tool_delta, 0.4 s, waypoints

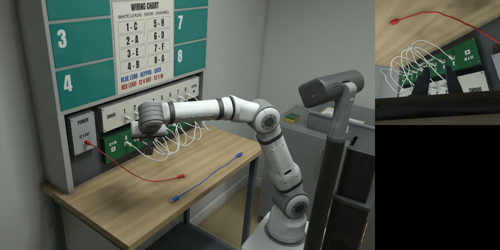R -134 544 1094, -15 70 70, -98 -1 -21, 28. Base. Camera 774, 1 41 91, 100 -2 0

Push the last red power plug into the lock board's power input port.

R544381571537504538500 B500500500
